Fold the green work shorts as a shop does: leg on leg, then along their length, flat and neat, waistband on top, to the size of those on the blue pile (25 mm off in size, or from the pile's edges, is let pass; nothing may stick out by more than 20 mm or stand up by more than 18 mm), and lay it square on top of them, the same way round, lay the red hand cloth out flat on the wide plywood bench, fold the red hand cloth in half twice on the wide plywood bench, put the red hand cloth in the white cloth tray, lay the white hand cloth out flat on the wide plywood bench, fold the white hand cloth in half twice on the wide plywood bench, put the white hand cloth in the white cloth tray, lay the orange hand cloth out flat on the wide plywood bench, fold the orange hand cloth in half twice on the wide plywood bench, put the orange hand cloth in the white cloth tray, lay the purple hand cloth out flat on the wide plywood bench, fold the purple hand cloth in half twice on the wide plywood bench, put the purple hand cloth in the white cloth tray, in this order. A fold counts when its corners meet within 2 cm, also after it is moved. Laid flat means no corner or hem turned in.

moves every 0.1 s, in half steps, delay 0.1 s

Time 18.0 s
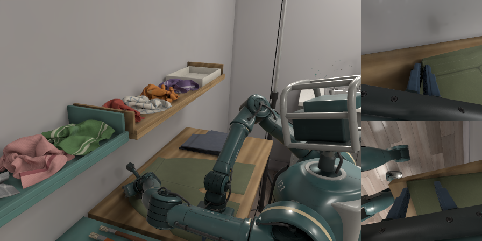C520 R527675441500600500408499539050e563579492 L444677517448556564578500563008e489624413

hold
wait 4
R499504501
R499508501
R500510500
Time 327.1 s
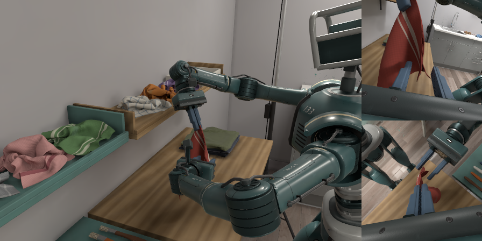C520 R515596486529583452415500447003e565573540 L522618473539517590592500460035e532584360

hold
L500500500500500500489
hold
hold
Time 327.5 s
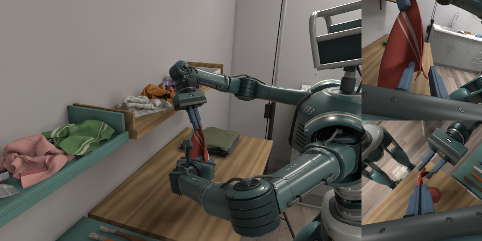C520 R515596486529583452415500447003e565573540 L522618473539517590592500460024e532584360

hold
L500500500500500500489
hold
hold
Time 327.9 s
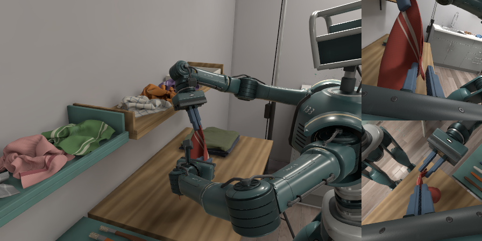C520 R515596486529583452415500447003e565573540 L522618473539517590592500460013e532584360

hold
L500500500500500500495
L500500500500500500495
hold
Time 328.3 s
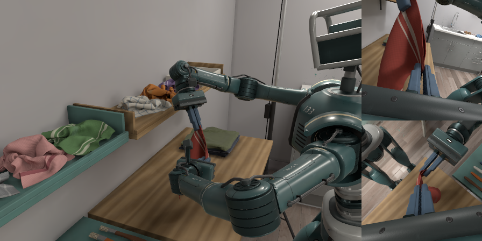C520 R515596486529583452415500447003e565573540 L522618473539517590592500460003e532584360

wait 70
L500500500500500500510
hold
hold
hold
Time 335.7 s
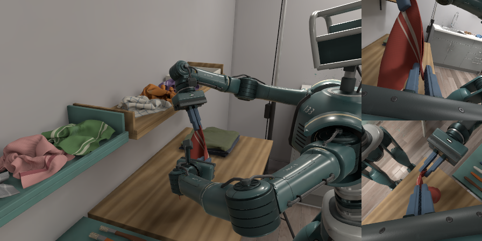C520 R515596486529583452415500447003e565573540 L522618473539517590592500460013e532584360

L500500500500500500493
L500500500500500500493
hold
L500500500500500500495
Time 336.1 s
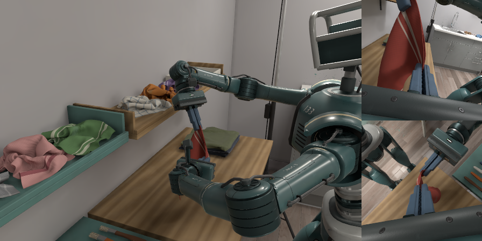C520 R515596486529583452415500447003e565573540 L522618473539517590592500460003e532584360

hold
hold
hold
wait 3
R506500503500502500500 L500498500496500501500
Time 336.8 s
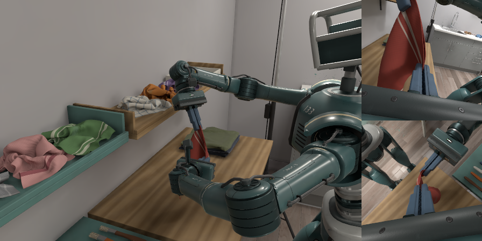C520 R515596486529583452415500447003e565573540 L522618473539517590592500460003e532584360

R510500507499506499500 L504496502494500503500
R516500515496514498500 L510492502490500504500
R525500518493520498500 L513488502484500507500
R530502521493524498500 L514486503483500508500
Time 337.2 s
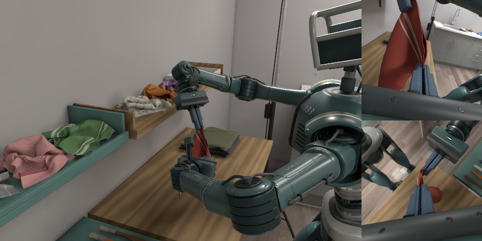C520 R517596488527582450412500452003e567574545 L523617473539522589592500460003e532582360

R530502521493524498500 L514486503483500508500
R529502519493524496500 L514486503481500506500
R529502519493524496500 L515488505481500506500
R530504521492524497500 L515488505483500508500
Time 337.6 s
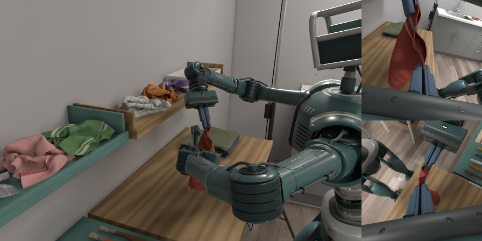C520 R524596492518579441405499469003e575580559 L526614474537536585592500460003e532575360

R532504519493524498500 L515486505481500509500
R531504518493524498500 L514486506480500508500
R531504518492524497500 L514488506481500506500
R529504519490524498500 L517488506483500508500e498454518
